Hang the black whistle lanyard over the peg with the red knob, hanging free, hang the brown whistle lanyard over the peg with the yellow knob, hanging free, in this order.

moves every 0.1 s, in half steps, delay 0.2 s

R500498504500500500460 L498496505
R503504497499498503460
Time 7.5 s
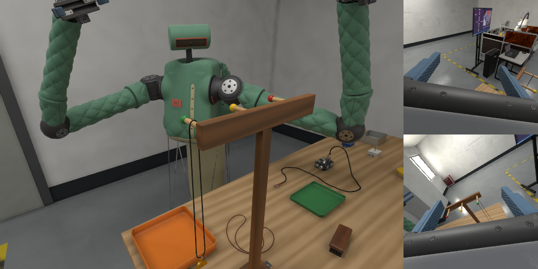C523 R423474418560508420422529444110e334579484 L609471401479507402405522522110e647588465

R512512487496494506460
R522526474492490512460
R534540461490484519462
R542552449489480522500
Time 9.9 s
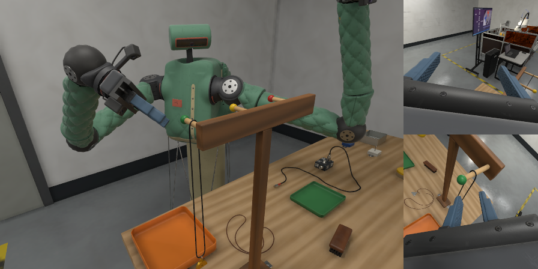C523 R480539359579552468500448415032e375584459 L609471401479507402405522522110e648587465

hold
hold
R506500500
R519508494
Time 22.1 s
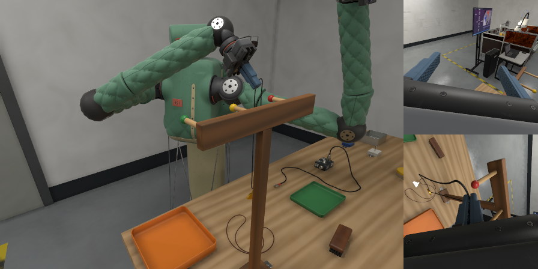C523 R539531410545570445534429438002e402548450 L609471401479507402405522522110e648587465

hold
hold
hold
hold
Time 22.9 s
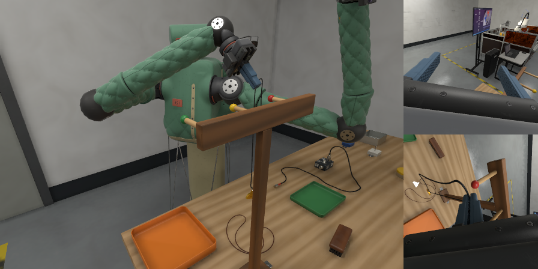C523 R539531410545570445534429438002e402548450 L609471401479507402405522522110e648587465

R511496478
R515496473
R519496471
R519496471
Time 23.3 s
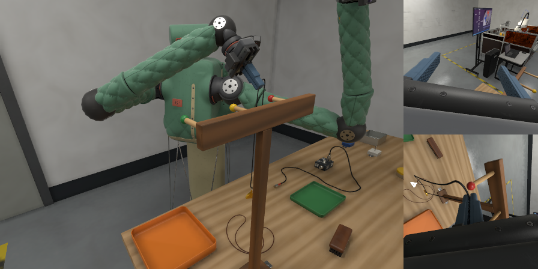C523 R541531405545570445534430438002e404548449 L609471401479507402405522522110e648587465

R519496473
R521496472
R520496470
R519496471
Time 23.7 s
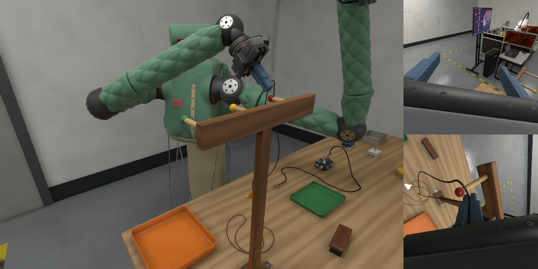C523 R546531398545570445534430438002e409547449 L609471401479507402405522522110e648587465

R518498469501500497500e537512496
R513500467502500495500
R501508465506500489500
R494516470509500484500
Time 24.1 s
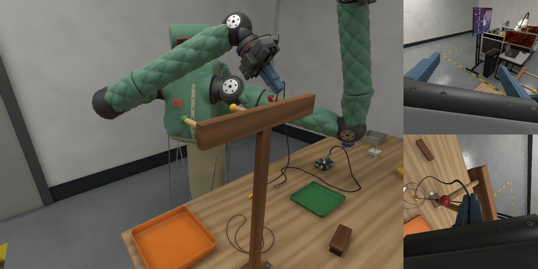C523 R550532391546570446533430437002e414548448 L609471401479507402405522522110e648587465

R490524480512500482500
R491526493512500482500
R497528503512500482500
R503528507510500483500
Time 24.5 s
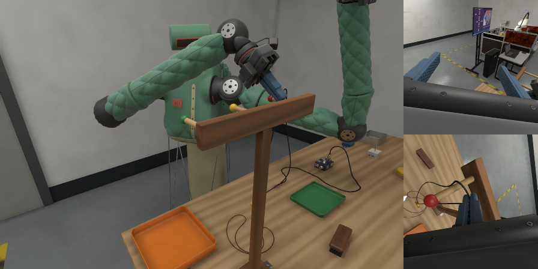C523 R549537385554568452524432431002e412557448 L608471401479507402405522522110e648587466

R505518507508500488500
R502508506505500491500
hold
hold
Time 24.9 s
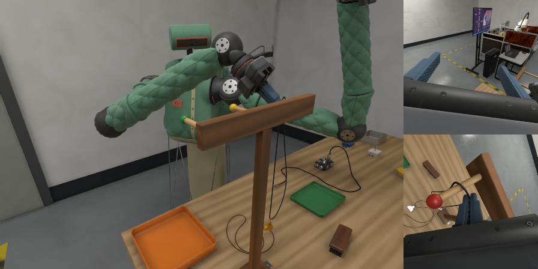C523 R550542386561566456518434427002e412565448 L609471401479507402405522522110e648587465

hold
R500496504
hold
hold
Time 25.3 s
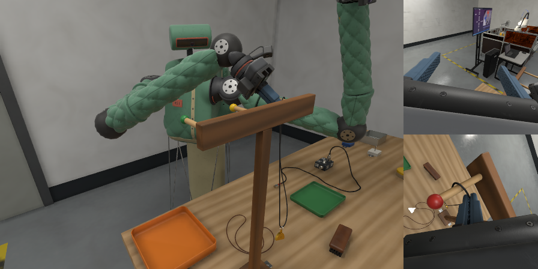C523 R550542386561566456517434426002e411566448 L609471401479507402405522522110e648587465

hold
hold
hold
hold
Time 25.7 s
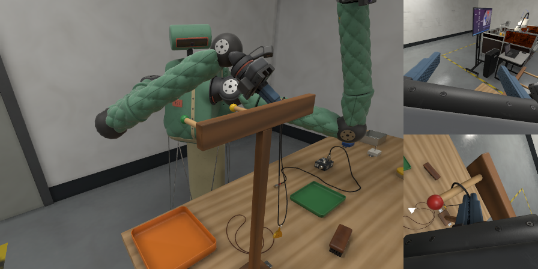C523 R550542386561566456517434427002e412566448 L609471401479507402405522522110e648587465

hold
hold
hold
hold
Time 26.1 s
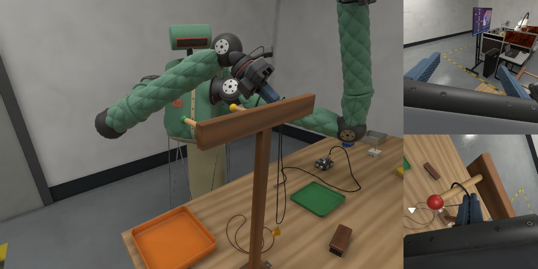C523 R550542386561566456517434427002e412566448 L609471401479507402405522522110e648587465

hold
hold
hold
hold
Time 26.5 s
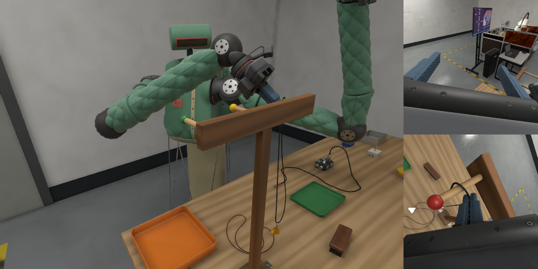C523 R550542386561566456517434427002e412566448 L609471401479507402405522522110e648587465

hold
hold
hold
hold
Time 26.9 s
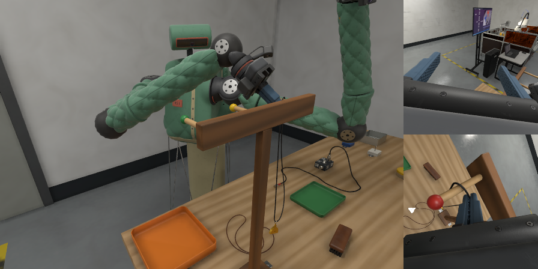C523 R550542386561566456517434427002e412566448 L609471401479507402405522522110e648587465

hold
hold
hold
hold
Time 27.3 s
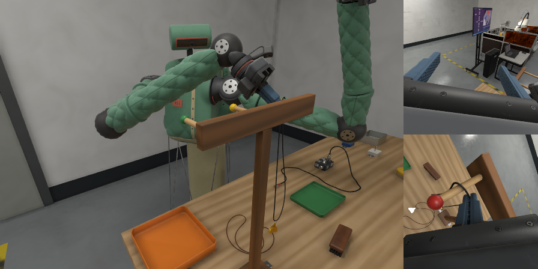C523 R550542386561566456517434427002e412566448 L609471401479507402405522522110e648587465

hold
hold
hold
hold
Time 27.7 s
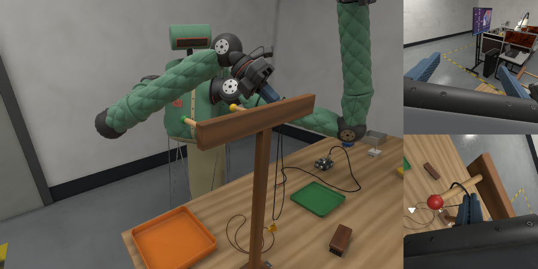C523 R550542386561566456517434427002e412566448 L609471401479507402405522522110e648587465

hold
hold
hold
hold
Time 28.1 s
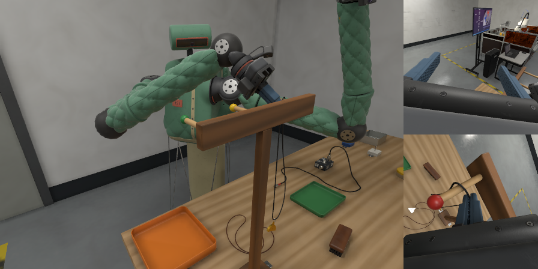C523 R550542386561566456517434427002e412566448 L609471401479507402405522522110e648587465

hold
hold
hold
hold
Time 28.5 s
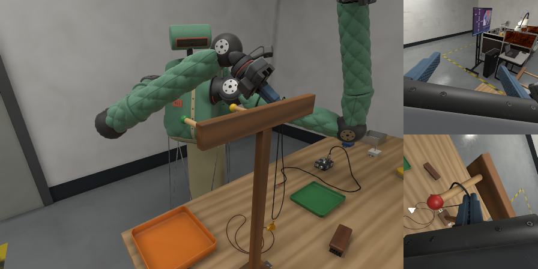C523 R550542386561566456517434427002e412566448 L609471401479507402405522522110e648587465

hold
hold
R497496503500500500520
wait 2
R500496504
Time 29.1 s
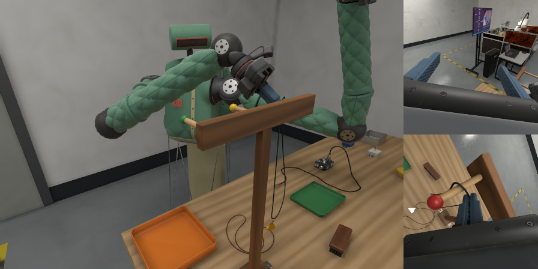C523 R550542386561566456517435426018e411566448 L609471401479507402405522522110e648587465

hold
R495490509
R484482515
R471472524e494500500
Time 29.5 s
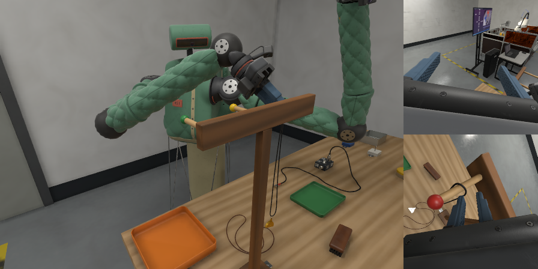C523 R550542386561566456517435426022e411566448 L609471401479507402405522522110e648587465

R461464537
R453464551
R447466562
R450474565
